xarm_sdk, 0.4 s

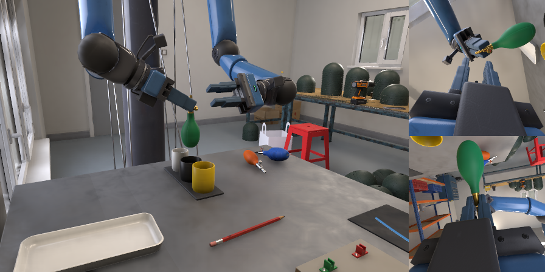R 429 -113 198, 9 86 -50, -99 11 0, 10. L 438 -42 215, -11 -99 0, 57 -6 -82, 29. Base. Camera 1005 -459 304, -80 54 -27, 56 83 1
right.set_servo_cartesian([428.9, -113.2, 197.7, -179.6, 59.9, -95.9])
right.set_gripper_position(91)
left.set_servo_cartesian([437.7, -42.1, 215.1, -90.1, 35.1, 173.8])
left.set_gripper_position(258)
base.move(0.0, 0.0, 0.0)

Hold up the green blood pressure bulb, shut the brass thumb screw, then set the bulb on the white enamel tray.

right.set_servo_cartesian([429.4, -112.5, 226.6, -179.6, 60.2, -95.8])
right.set_gripper_position(2)
left.set_servo_cartesian([435.6, -59.3, 214.2, -89.7, 21.6, 174.0])
base.move(0.2, -0.2, 0.0)
